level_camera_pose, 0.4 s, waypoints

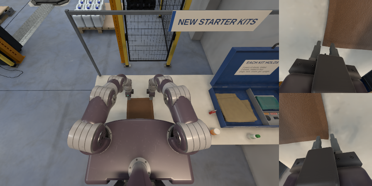R 111 979 470, 0 99 -12, 1 12 99, 33. L -99 979 471, 0 99 -10, -1 -10 -99, 33. Base. Head 0 62. Camera 1821, 0 88 47, 100 0 0
R528745367500599488501512599033 L475745368500599490499490401033 B500500500 E500500

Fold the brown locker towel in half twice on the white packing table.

R528751368500599489501511599033 L475751368500600490499490400033
